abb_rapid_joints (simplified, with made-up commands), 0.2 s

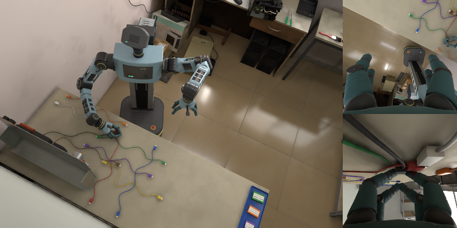R joints 6 37 -18 105 78 -67 -148, 449 -120 27, 19 74 -64, -97 24 0, 10, tips 18 -11 129, 19 16 131, -19 4 131, -19 -5 130. L joints 153 40 -129 74 -50 109 -65, 455 300 461, 0 0 -100, 0 -100 0, 112, tips 19 66 131, 19 -66 131, -19 -66 131, -19 66 131. Torso joints 645. Base. Camera 1140 131 1730, -46 6 -89, -2 100 8
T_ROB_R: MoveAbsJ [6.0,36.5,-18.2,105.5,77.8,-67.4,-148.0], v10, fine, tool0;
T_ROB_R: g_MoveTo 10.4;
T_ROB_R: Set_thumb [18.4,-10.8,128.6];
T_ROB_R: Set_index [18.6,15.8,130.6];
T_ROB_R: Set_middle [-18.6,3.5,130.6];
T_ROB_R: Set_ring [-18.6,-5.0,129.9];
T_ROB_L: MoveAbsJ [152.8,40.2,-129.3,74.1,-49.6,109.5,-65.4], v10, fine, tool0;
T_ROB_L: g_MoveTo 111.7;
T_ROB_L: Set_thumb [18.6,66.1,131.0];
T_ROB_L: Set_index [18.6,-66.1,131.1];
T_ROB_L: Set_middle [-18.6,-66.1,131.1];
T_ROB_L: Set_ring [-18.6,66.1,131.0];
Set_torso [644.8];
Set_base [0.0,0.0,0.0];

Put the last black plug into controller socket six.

T_ROB_R: MoveAbsJ [5.9,36.6,-18.1,105.7,77.9,-67.3,-147.9], v10, fine, tool0;
T_ROB_R: g_MoveTo 0.0;
T_ROB_R: Set_thumb [18.5,22.0,104.8];
T_ROB_R: Set_index [18.6,-33.9,83.6];
T_ROB_R: Set_middle [-18.6,-41.8,77.0];
T_ROB_R: Set_ring [-18.6,39.1,79.5];
Set_base [0.2,-0.1,0.0];
